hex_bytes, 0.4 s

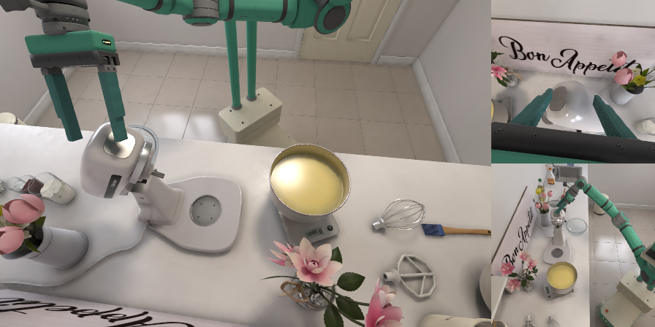R -290 338 261, 2 77 -63, -99 11 11, 89. Camera 755, -2 87 50, 100 2 0

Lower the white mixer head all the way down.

7B97CD8BA7BF7F87C94D4
